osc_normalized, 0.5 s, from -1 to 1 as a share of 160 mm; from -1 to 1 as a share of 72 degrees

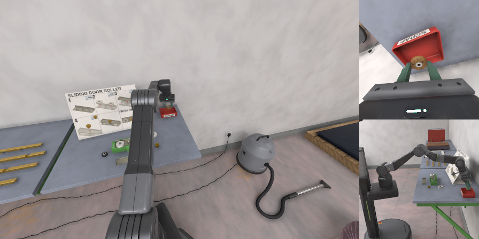R 737 -472 934, 30 -20 -93, 56 83 0, 43. Base. Camera -94 -49 1503, 67 -43 -61, -54 -84 0

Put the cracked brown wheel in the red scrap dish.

[0.002, 0.025, -0.157, 0.000, 0.000, 0.000, 0.40, 0.000, 0.000, 0.000]
